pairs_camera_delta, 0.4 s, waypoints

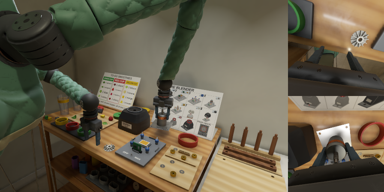R 110 126 1007, -4 96 28, 93 13 -33, 58. L -269 230 868, -3 96 28, 84 17 -51, 74. Base. Camera 524, 3 -96 -28

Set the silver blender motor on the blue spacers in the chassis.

R: position x=-83 y=+14 z=-118 rotation rx=-0.2 ry=+11.4 rz=+3.0 grip=-11 | L: position x=+1 y=+0 z=+0 | base forward=+0 left=+0 turn_left=+0.1
